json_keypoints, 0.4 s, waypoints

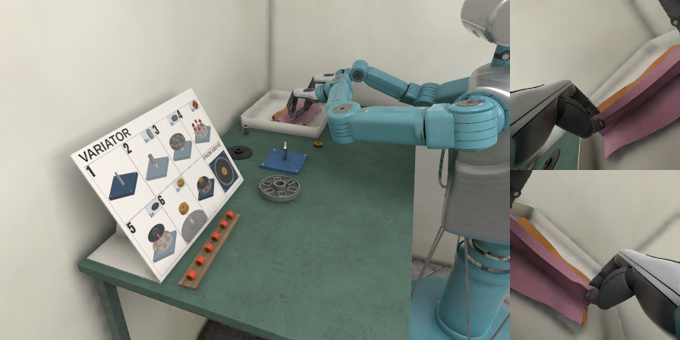R 787 -165 61, 42 11 -90, 87 23 43, 0, tips 16 33 124, 18 46 124, 5 45 125. L 737 30 61, 41 10 -91, -88 -22 -42, 0, tips 14 -36 124, 18 -48 125, 4 -44 124. Base. Camera -22 1084 565, 58 -64 -50, -74 -67 0
{"right": {"points": [737.1, -178.1, 169.1, 778.6, -167.0, 56.6, 796.1, -162.5, 65.3], "thumb": [15.8, 33.0, 123.7], "index": [17.9, 46.2, 123.9], "middle": [4.6, 44.9, 124.6]}, "left": {"points": [687.9, 17.7, 169.5, 728.5, 28.1, 56.6, 746.0, 32.5, 65.1], "thumb": [14.3, -35.8, 123.6], "index": [18.4, -47.6, 124.6], "middle": [4.0, -43.7, 124.3]}, "base": [0.0, 0.0, 0.000]}

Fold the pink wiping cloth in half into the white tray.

{"right": {"points": [743.2, -176.2, 179.3, 788.9, -164.3, 68.6, 806.0, -159.8, 77.9], "thumb": [16.9, 46.4, 119.3], "index": [19.3, 36.5, 119.9], "middle": [4.3, 40.8, 122.8]}, "left": {"points": [694.6, 19.4, 179.5, 739.6, 31.4, 68.4, 757.0, 35.8, 77.8], "thumb": [16.9, -49.1, 119.2], "index": [20.1, -36.7, 119.8], "middle": [4.5, -40.8, 122.6]}}
